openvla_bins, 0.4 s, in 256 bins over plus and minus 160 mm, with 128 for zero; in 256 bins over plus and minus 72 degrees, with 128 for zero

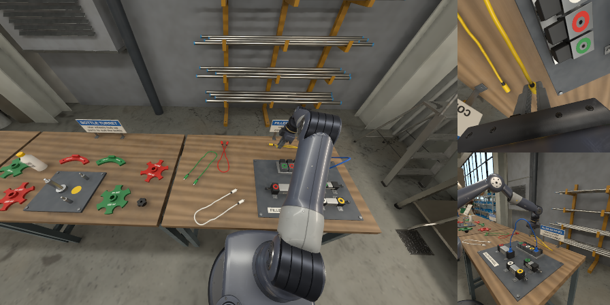R 305 -42 913, -23 65 72, -19 70 -69, 13. Base. Head 4 50. Camera 767, 0 -64 -77

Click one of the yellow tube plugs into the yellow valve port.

163 128 87 118 168 100 0 128 128 128 128 128
